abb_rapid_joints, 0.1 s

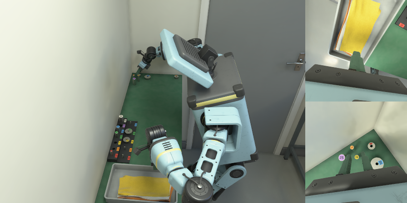R joints 107 85 -99 87 -104 49 -151, 504 -638 88, 48 -17 -86, -35 -94 -1, 30. L joints 105 78 -80 142 -87 94 -106, 304 309 152, 0 0 -100, 17 -99 0, 0. Torso joints 456. Base. Camera 244 1122 1148, 7 -79 -60, -100 -9 0
T_ROB_R: MoveAbsJ [106.5,85.2,-98.8,87.1,-104.1,49.4,-150.8], vmax, fine, tool0;
T_ROB_R: g_MoveTo 29.9;
T_ROB_L: MoveAbsJ [105.1,78.3,-80.1,142.4,-87.0,93.6,-106.4], vmax, fine, tool0;
T_ROB_L: g_MoveTo 0.0;
Set_torso [455.8];
Set_base [0.0,0.0,0.0];

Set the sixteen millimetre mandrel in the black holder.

T_ROB_R: MoveAbsJ [104.6,84.6,-99.6,86.6,-104.7,46.8,-149.9], vmax, fine, tool0;
T_ROB_R: g_MoveTo 28.9;
Set_base [-0.1,0.2,0.0];
